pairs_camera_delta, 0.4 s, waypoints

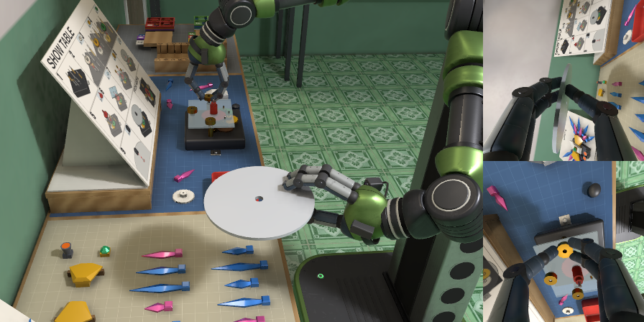R -84 -167 1225, -2 83 56, 100 5 -5, 14, tips 0 -16 144, 12 15 146, -12 15 146. L 80 39 751, -91 -36 20, -18 78 60, 0, tips 0 9 144, 12 -7 145, -12 -6 145. Base. Camera 625, 2 -83 -56

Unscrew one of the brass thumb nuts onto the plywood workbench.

R: position x=+0 y=-10 z=-6 rotation rx=-0.1 ry=-0.8 rz=-0.5 grip=-14 thumb thumb_x=+0 thumb_y=+21 thumb_z=-10 index index_x=+0 index_y=-17 index_z=-7 middle middle_x=+0 middle_y=-16 middle_z=-6 | L: position x=+0 y=+0 z=+0 rotation rx=-0.1 ry=-0.1 rz=+0.1 thumb thumb_x=+0 thumb_y=-23 thumb_z=-12 index index_x=+0 index_y=+28 index_z=-18 middle middle_x=+0 middle_y=+24 middle_z=-15 | base forward=+0 left=+0 turn_left=+0.0
